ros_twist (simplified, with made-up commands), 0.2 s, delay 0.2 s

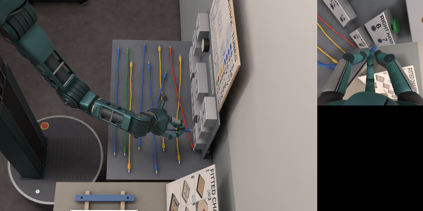R 610 -164 1027, 79 -1 -62, 30 -87 39, 0, tips 0 -9 153, 4 2 151, -7 4 153. Base. Camera 426 -769 2428, 7 45 -89, 100 -3 6

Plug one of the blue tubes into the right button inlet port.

twist: {linear: {x: 0.038, y: 0.000, z: -0.009}, angular: {x: 0.00, y: 0.00, z: 0.00}}
gripper: {position: 0.009}
thumb: {thumb_x: 0.000, thumb_y: 0.000, thumb_z: 0.000}
index: {index_x: 0.000, index_y: 0.000, index_z: 0.000}
middle: {middle_x: 0.000, middle_y: 0.000, middle_z: 0.000}
cmd_vel: {linear: {x: 0.000, y: 0.000}, angular: {z: 0.00}}
